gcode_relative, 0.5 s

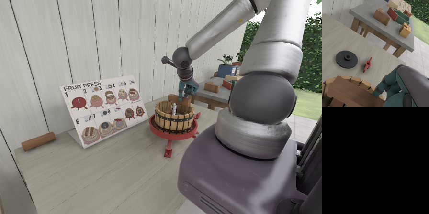R 387 -236 983, 15 -1 -99, 1 -100 2, 11, tips 15 28 124, 15 64 125, 7 45 63, -10 43 56, -22 42 51. Base. Camera 30 362 1233, 58 -70 -41, -75 -66 6

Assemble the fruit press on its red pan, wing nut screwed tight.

G91 G1 X-2.0 Y0.8 Z-41.2 A0.0 B0.0 C0.0 S0.0
